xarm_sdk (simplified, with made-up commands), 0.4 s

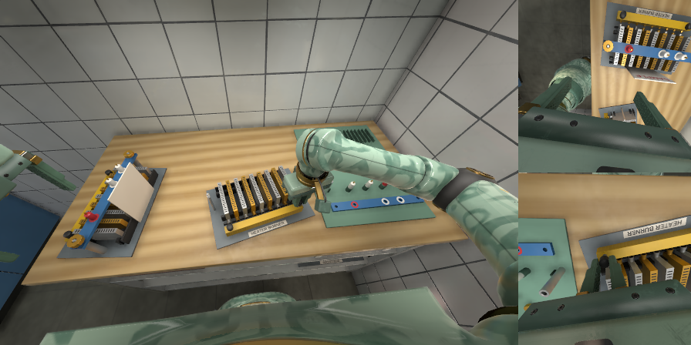R 378 -147 71, 0 0 -100, -24 97 0, 17. L 301 343 248, 1 0 -100, 98 -18 1, 110. Base. Camera 152 -7 516, 61 -6 -79, -10 -100 0
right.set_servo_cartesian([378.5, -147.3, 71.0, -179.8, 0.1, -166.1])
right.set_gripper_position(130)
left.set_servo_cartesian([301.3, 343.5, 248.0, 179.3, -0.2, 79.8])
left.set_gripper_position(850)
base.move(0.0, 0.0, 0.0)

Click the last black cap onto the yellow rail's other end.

right.set_servo_cartesian([379.1, -146.4, 64.2, -179.8, 0.1, -166.1])
right.set_gripper_position(0)
left.set_servo_cartesian([301.3, 343.4, 248.0, 179.3, -0.2, 79.8])
base.move(-0.1, 0.0, 0.0)
